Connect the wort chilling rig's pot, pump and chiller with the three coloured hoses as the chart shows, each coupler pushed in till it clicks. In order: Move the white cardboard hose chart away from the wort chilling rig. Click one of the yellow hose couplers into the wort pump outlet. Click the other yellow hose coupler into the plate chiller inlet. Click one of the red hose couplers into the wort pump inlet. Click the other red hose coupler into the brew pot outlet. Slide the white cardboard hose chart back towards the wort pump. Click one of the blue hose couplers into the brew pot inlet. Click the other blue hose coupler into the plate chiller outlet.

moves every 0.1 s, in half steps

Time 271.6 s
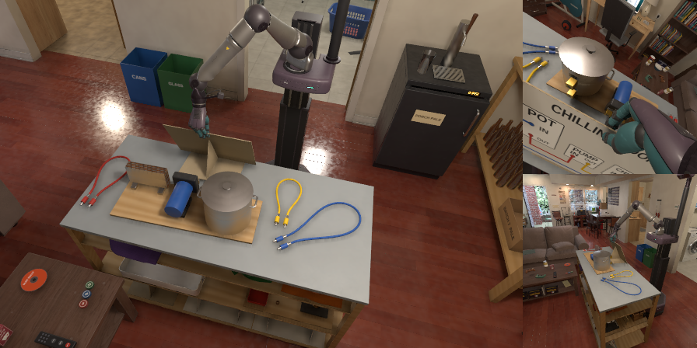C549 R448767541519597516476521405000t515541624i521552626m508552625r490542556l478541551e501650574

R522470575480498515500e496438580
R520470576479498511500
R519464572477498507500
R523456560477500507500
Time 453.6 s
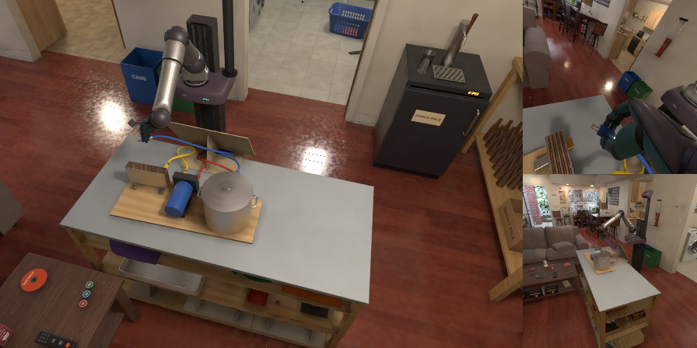C549 R377774536475597495454493589015t516532624i523562625m507562625r490543556l478542551e419681590

B499477501
B500482500
B500488500
B500494500
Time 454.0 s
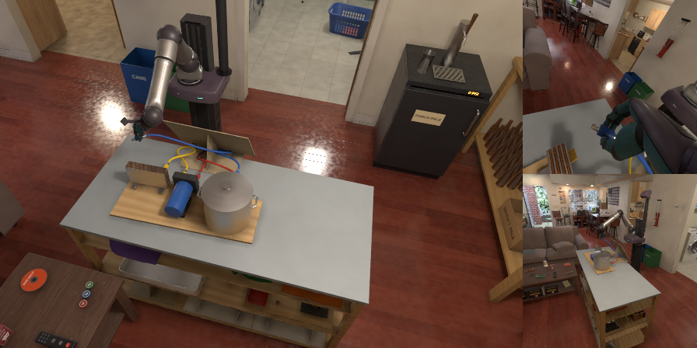C549 R371774538476597495454493589015t515532624i523562625m507562625r490543556l478542551e411681592

hold
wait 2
R499498503
hold
hold
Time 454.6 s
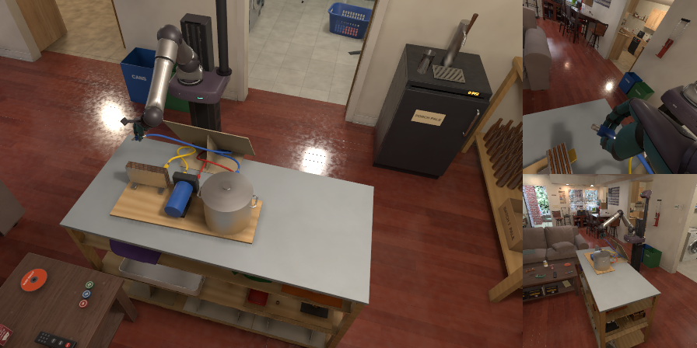C549 R371774538475597495454493589015t515532624i523562625m507562625r490543556l478542551e411681592

R498506505497494497500
R495512508493488494500
R492524514490480491500
R491530516489474487500
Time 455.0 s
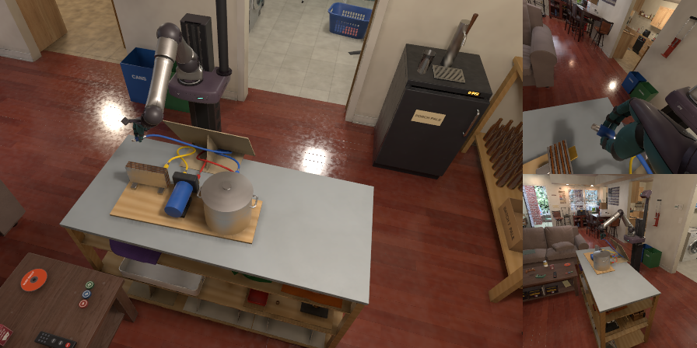C549 R371776539478597491449497586015t515532624i523562625m507562625r490543556l478542551e410679594

R490538519485468484500
R490542519482464481500
R491544521482462481500
R491544521482460481500
